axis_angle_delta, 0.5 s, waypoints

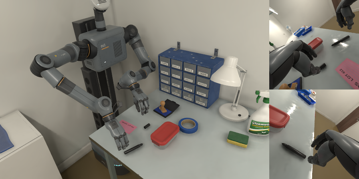R 559 -361 85, 5 4 -100, 96 -29 3, 32, tips 17 22 124, 26 71 125, 6 71 124, -15 71 121. L 478 -128 105, 20 -13 -97, -96 17 -22, 34, tips 17 -22 124, 26 -72 125, 6 -72 125, -13 -40 67. Camera 1168 -799 850, -63 58 -52, 72 69 -10

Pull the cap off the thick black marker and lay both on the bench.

right position: -0.6 -1.0 3.0; rotation: -0.30 -0.68 0.66 1.7; thumb: 0.0 0.0 0.0; index: 0.0 0.0 0.0; middle: 0.0 -0.1 0.0; ring: 0.0 0.0 0.0
left position: 0.0 0.0 0.0; gripper: 3.4; thumb: 0.0 0.0 0.0; index: 0.0 0.0 0.0; middle: 0.0 0.0 0.0; ring: 0.0 0.0 0.0
